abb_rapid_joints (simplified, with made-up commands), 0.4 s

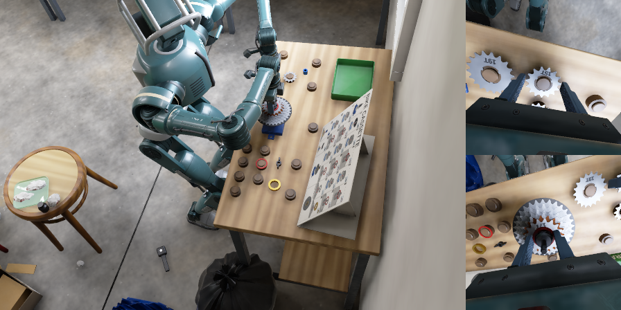R joints 105 16 -97 105 -77 84 -94, 376 0 125, 0 0 -100, -3 100 0, 41. L joints 99 65 -113 136 -99 77 -106, 310 229 22, 1 -1 -100, -3 100 -1, 71. Torso joints 331. Base. Camera 691 -1012 1462, -25 48 -84, 95 27 -13
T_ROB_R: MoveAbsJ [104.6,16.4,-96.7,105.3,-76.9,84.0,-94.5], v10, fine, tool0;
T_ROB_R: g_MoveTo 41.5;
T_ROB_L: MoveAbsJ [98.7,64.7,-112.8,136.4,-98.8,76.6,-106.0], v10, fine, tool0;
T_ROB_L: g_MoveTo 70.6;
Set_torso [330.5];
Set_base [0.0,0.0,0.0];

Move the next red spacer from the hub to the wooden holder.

T_ROB_R: MoveAbsJ [107.0,16.8,-94.1,104.4,-73.7,87.0,-95.3], v80, fine, tool0;
T_ROB_R: g_MoveTo 31.4;
T_ROB_L: MoveAbsJ [103.1,62.6,-108.0,136.8,-90.9,80.8,-104.8], v150, fine, tool0;
